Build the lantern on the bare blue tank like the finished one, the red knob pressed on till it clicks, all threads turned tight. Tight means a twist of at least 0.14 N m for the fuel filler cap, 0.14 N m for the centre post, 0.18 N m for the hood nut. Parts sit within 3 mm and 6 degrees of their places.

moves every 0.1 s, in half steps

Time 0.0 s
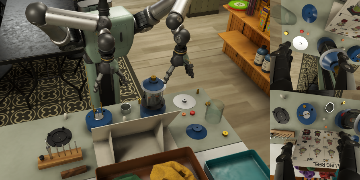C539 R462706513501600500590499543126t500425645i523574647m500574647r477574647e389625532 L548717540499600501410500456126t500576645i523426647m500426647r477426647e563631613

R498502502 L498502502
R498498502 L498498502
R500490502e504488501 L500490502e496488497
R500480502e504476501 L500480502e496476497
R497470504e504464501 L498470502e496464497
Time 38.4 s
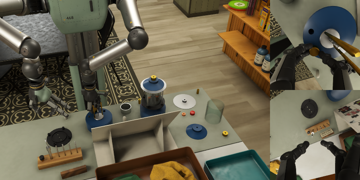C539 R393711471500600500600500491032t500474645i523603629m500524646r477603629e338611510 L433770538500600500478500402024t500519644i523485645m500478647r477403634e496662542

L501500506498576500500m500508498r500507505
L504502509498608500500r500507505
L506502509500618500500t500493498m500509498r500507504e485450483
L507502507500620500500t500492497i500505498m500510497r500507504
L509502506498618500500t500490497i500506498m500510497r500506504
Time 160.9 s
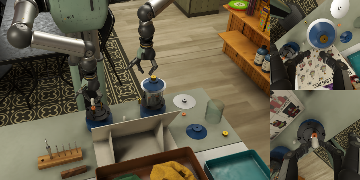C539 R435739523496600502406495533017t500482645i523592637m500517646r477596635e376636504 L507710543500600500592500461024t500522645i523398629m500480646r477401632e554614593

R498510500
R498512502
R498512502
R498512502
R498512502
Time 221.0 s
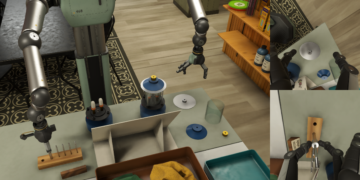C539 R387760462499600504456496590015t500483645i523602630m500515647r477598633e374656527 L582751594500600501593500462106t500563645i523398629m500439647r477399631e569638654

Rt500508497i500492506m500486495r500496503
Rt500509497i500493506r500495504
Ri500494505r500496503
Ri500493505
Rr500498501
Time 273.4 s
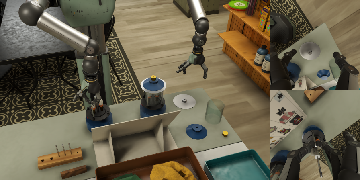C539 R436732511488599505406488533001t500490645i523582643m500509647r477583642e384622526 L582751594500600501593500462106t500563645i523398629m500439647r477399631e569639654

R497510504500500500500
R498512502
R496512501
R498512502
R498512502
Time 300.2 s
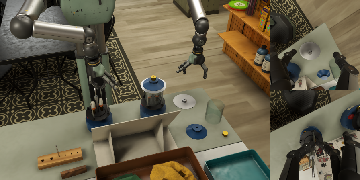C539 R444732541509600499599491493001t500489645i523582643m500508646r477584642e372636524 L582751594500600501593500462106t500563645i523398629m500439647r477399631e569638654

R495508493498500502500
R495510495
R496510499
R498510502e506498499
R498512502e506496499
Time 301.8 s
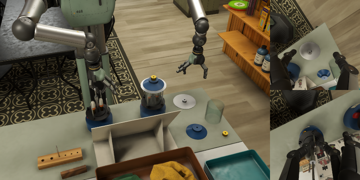C539 R444738539508600498599491493001t500489645i523582643m500508646r477584642e373639524 L582751594500600501593500462106t500563645i523398629m500439647r477399631e569639654

hold
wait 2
R495502503498500500500
R495502505496500497500
hold
hold
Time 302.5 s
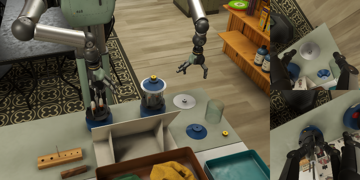C539 R444738540509600497599490493001t500489645i523582643m500508646r477584642e372639524 L582751594500600501592500462106t500563645i523398629m500439647r477399631e569639654

hold
Rt500503499m500496499
Rt500499500m500499500
Rm500501500
Rt500499500
Rt500499500m500501500
Rt500499500m500501500
Rt500495500i500501499m500505500r500501499
Ri500510494m500505500r500509494
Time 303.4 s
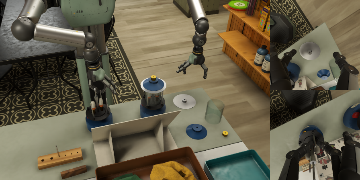C539 R444738540509600497599490493008t500486645i523583643m500512647r477585642e372639524 L582751594500600501592500462106t500563645i523398629m500439647r477399631e569639654

Ri500513492r500513491
Ri500513491r500513491
Ri500511492r500510492
Ri500508493r500507495
Ri500506495r500505496
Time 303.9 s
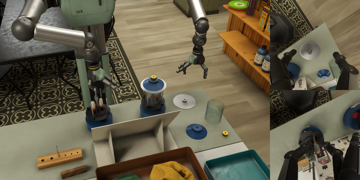C539 R444738540509600497599490493014t500483645i523600631m500515647r477601630e372639524 L582751594500600501593500462106t500563645i523398629m500439647r477399631e569639654

hold
Ri500504496
Ri500504496
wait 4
R498494502m500501500
R498480502
R496456499
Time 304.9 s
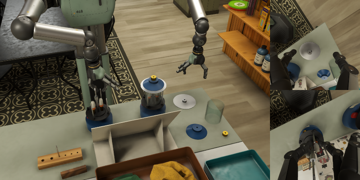C539 R444735540509600497599490493015t500483645i523599632m500516647r477602629e372638524 L582751594500600501593500462106t500563645i523398629m500439647r477399631e569639654

R494430497
R487418483500502500500
R475424463500504500500e464428505
R464444446500506500500e459424510
R459466439500506500500
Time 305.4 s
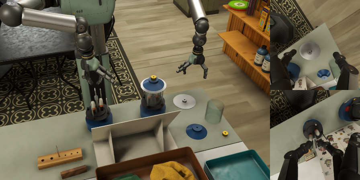C539 R439717533510599496599490490015t500483645i523599632m500516647r477602629e364622525 L582751594500600500593500462106t500563645i523398629m500439647r477399631e569639654

R456494434502506500500
R453520426502508500500
R447544416500508500500
R442554407500508500500
R439558405500510500500
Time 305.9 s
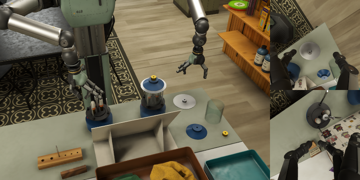C539 R426723511509600497598490483015t500483645i523599632m500516647r477602629e352626526 L582751594500600500592500462106t500563645i523398629m500439647r477399631e569639654

R439560405500510500500
R439560407500510500500
R439560407498510500500
R439562407498510500500
R439562405498510500500
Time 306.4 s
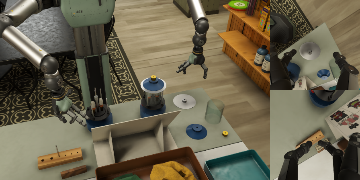C539 R408740483509600497596490473015t500483645i523599632m500516647r477602629e349636526 L582751594500600500593500462106t500563645i523398629m500439647r477399631e569639654

R444558410500508498500
R448552419500508498500
R459540437498506500500
R471526458498504500500
R482516476498504500500
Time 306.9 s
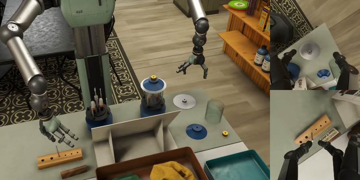C539 R397751465510599497594489468015t500483645i523599632m500516647r477602629e357645525 L582751594500600501593500462106t500563645i523398629m500439647r477399631e569639654

R488510489
R493504495
hold
R498502502
hold
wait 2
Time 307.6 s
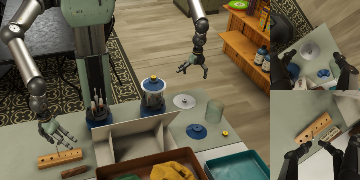C539 R396752464510599496594489467015t500483645i523599632m500516647r477602629e358646525 L582751594500600501593500462106t500563645i523398629m500439647r477399631e569639654

R495512503
R493526505
R495538505
R497542504
R497532504
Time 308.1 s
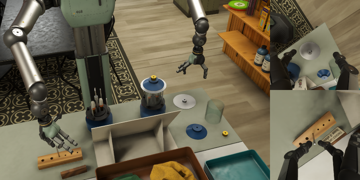C539 R396760464510599496594489467015t500483645i523599632m500516647r477602629e360651526 L582751594500600501593500462106t500563645i523398629m500439647r477399631e569639654

R497518504500500500500
R498508502
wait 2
Rt500503500i500503497m500498500
Rt500506500m500494500
hold
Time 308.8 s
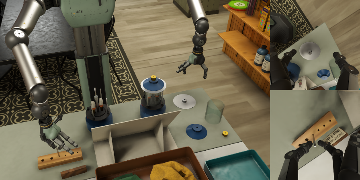C539 R396761464510599496594489467014t500484645i523599632m500515647r477602629e361653526 L582751594500600501593500462106t500563645i523398629m500439647r477399631e569639654

Rt500506500m500494500
Rt500506500m500494500
Rt500506500m500494500
Rt500503499m500495498
Rt500505497i500501499m500490495r500495504
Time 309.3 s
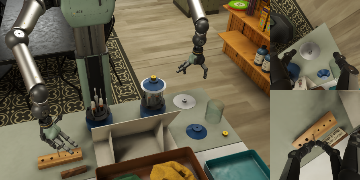C539 R396761464510599496594489467002t500490646i523598633m500510648r477602629e361653526 L582751594500600501593500462106t500563645i523398629m500439647r477399631e569639654

Ri500498502r500494505
Rt500508497i500496503m500488495r500494505
Ri500496503m500489496r500494505
Ri500496503r500494505
Ri500496503r500493505
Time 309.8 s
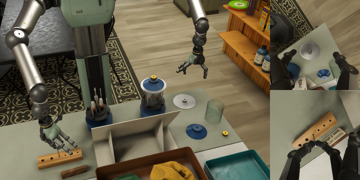C539 R396761464510599496594489467001t500490646i523594637m500509647r477595636e361653526 L582751594500600501592500462106t500563645i523398629m500439647r477399631e569639654

R498498502e507490497
R498488502
R498474502r500497502
R497454504r500496502
R495442507500496500500
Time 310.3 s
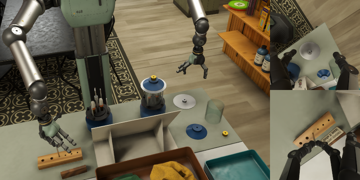C539 R396755464510599496594490467001t500491646i523590639m500509648r477588640e358648526 L582751594500600501593500462106t500563645i523398629m500439647r477399631e569639654

R493440525500484500500
R491448547502472500500r500497501
R491456569502458500500
R494462584500448500500e446448514
R499470591500442500500e455452514
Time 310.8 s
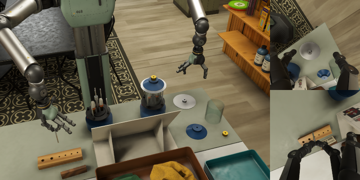C539 R395742478510599499599490497001t500491646i523590639m500509648r477583642e344635528 L582751594500600501593500462106t500563645i523398629m500439647r477399631e569639654

R505474591502442498500e469464512
R511480590502440498500e478468510
R520480587502438500500
R528480585502438500500
R535480584502438500500
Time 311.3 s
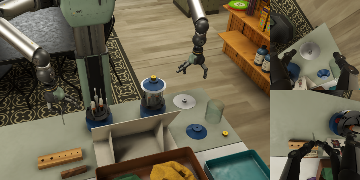C539 R399736500509599505588490546001t500491646i523590639m500509648r477583642e338627530 L582751594500600500593500462106t500563645i523398629m500439647r477399631e569639654

R542482579500440500500
R548482577500440500500
R553484571502440498500e551474489
R558488568502442498500
R556494560500448500500
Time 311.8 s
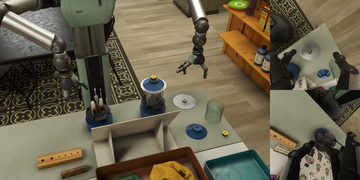C539 R414731522505599509545490589001t500491646i523590639m500509648r477583642e349621528 L582751594500600501593500462106t500563645i523398629m500439647r477399631e569639654

R550498548500458500500
R534504533502470500500
R521508520502482498500
R510508510500492498500
R503506505500496498500
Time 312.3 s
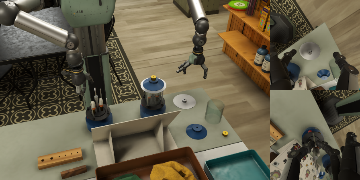C539 R423731530502599511521489597001t500491646i523590639m500509648r477583642e359621526 L582751594500600501592500462106t500563645i523398629m500439647r477399631e569639654

R500504502500498500500
hold
hold
hold
hold
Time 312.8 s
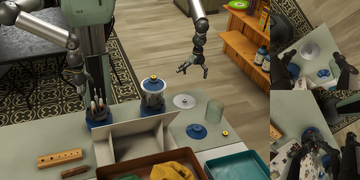C539 R423732530502599511520489597001t500491646i523590639m500509648r477583642e360621526 L582751594500600500593500462106t500563645i523398629m500439647r477399631e569639654

hold
R500502500
R504504501500500498500
R506504499
R506506499
R504508499
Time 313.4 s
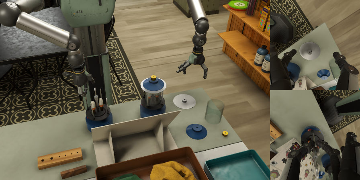C539 R425732529502599511520489597001t500491646i523590639m500509648r477583642e361622526 L582751594500600501593500462106t500563645i523398629m500439647r477399631e569639654

R502512500
R500512502
R498512502
R498512502500500498500
R498514502
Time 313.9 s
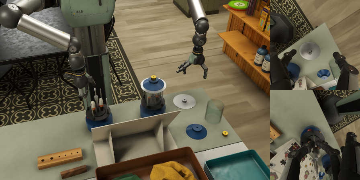C539 R426735529503599511520489597001t500491646i523590639m500509648r477583642e362624525 L582751594500600501592500462106t500563645i523398629m500439647r477399631e569639654

R498514502
R498512502
R498510502
R498510502
hold
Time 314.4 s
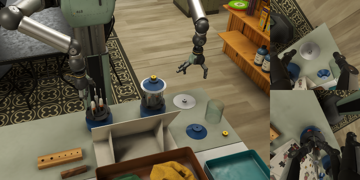C539 R426738529503599511520488597001t500491646i523590639m500509648r477583642e362626525 L582751594500600500593500462106t500563645i523398629m500439647r477399631e569639654

R498500502
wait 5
Rt500505498m500490496r500499501
Rt500502499m500496498r500499500
Rt500499500m500501500r500500499
Rr500501500
Rt500499500m500501500r500501500
Rt500499500m500501500
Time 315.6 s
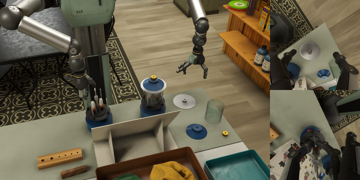C539 R426738529503599511520489597005t500489646i523590639m500511648r477583642e362626525 L582751594500600501593500462106t500563645i523398629m500439647r477399631e569639654

Rt500497500m500502500
Rt500493499i500503498m500505499r500505497
Ri500507494r500512492
Ri500509493m500503499r500515490
Rt500498500i500508494r500514491
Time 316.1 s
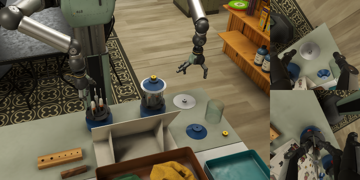C539 R426738529503599511520489597015t500483645i523595636m500516647r477595635e362626525 L582751594500600501593500462106t500563645i523398629m500439647r477399631e569639654

Ri500507494r500509493
Rr500505496
Ri500504497r500503498
hold
Rr500501499
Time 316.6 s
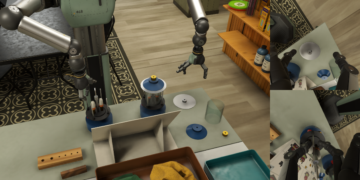C539 R426738529503599511520488597015t500483645i523602630m500516647r477602629e362626525 L582751594500600501593500462106t500563645i523398629m500439647r477399631e569639654

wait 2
Ri500502498
hold
Rt500499500m500501500
R496492501t500498500m500502500
R496478501
R498460502500502500500
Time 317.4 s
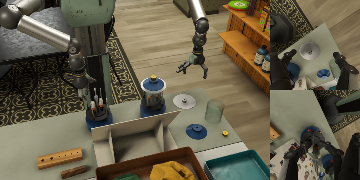C539 R426735529503599511520489597018t500481645i523601631m500517647r477602629e361624525 L582751594500600501593500462106t500563645i523398629m500439647r477399631e569639654

R501450504500504500500m500501500
R508454510500518500500
R519468516500534500500
R530486524500554500500
R539500530500570500500e525512497
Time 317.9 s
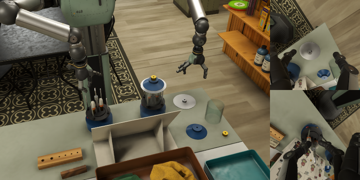C539 R430725532506599510544489589019t500481645i523601631m500518647r477602629e360621526 L582751594500600500593500462106t500563645i523398629m500439647r477399631e569639654

R545510533500576500500e533512496
R547514533500576500500e538520495
R541514530500570500500
R532514526500560500500
R521512520500542500500
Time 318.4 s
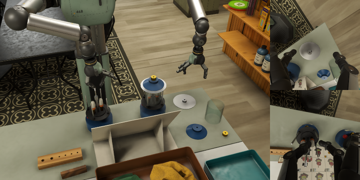C539 R442728540510599504589490544019t500481645i523601631m500518647r477602629e369627524 L582751594500600500593500462106t500563645i523398629m500439647r477399631e569639654

R514508513500526500500
R507506507500514500500
R501504504500508500500
hold
hold
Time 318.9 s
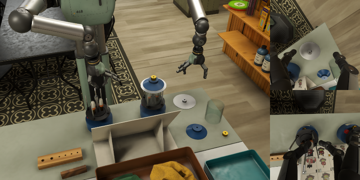C539 R444729541510599503594490531019t500481645i523601631m500518647r477602629e372629524 L582751594500600501592500462106t500563645i523398629m500439647r477399631e569639654

hold
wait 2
R496512501
R493524503
R495534503
R498536502500500498500
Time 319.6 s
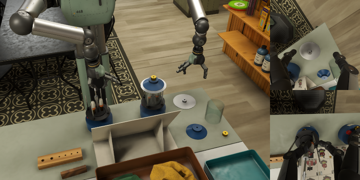C539 R444734542510599503594490531019t500481645i523601631m500518647r477602629e372632524 L582751594500600501593500462106t500563645i523398629m500439647r477399631e569639654

R498528502
R498516502
R498508502
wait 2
Rt500503500i500502498m500498500
Rt500506500m500495500
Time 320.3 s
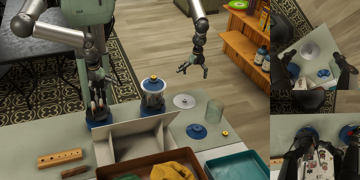C539 R444737542510599503594489531019t500481645i523601631m500518647r477602629e372635524 L582751594500600500593500462106t500563645i523398629m500439647r477399631e569639654

hold
Rt500506500m500494500
Rt500506500m500494500
Rt500506500m500494500
Rt500506500m500494500
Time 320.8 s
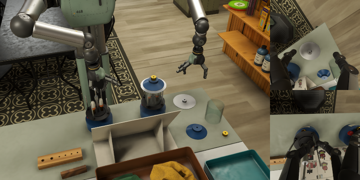C539 R444737542510599503594489531004t500489645i523600631m500510647r477602629e372635524 L582751594500600501593500462106t500563645i523398629m500439647r477399631e569639654

Rt500502499m500497499
Rt500503498i500500499m500494497r500497503
Ri500498501r500495504
Rt500506498i500498502m500492497r500494505
Ri500499501r500494505
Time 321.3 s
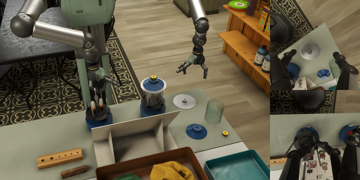C539 R444737541510599503594489531002t500489645i523597634m500509647r477599632e372635524 L582751594500600501593500462106t500563645i523398629m500439647r477399631e569639654

Rr500494504
Rr500494504
hold
hold
R496502497
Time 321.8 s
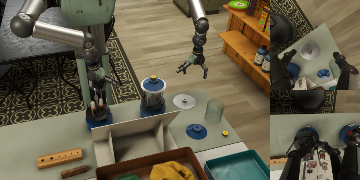C539 R444737541510599503594489531002t500490645i523597635m500510647r477591637e372635524 L582751594500600501592500462106t500563645i523398629m500439647r477399631e569639654

R497502493
R497500493e500490500
R497500493e502488500
hold
hold
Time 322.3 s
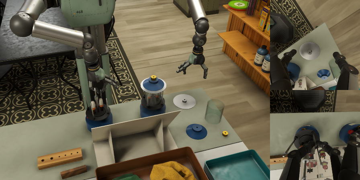C539 R444737540510599503594489531002t500490645i523597635m500510647r477591637e372634524 L582751594500600500593500462106t500563645i523398629m500439647r477399631e569639654

hold
hold
hold
hold
R496502501
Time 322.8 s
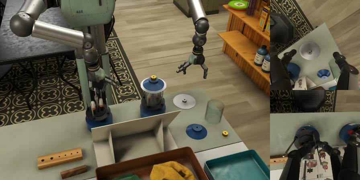C539 R444737540510599503594489531002t500490645i523597635m500510647r477591637e372634524 L582751594500600501593500462106t500563645i523398629m500439647r477399631e569639654

R494502501500500498500
R494502501501500496500
R494502501501500496500
hold
hold
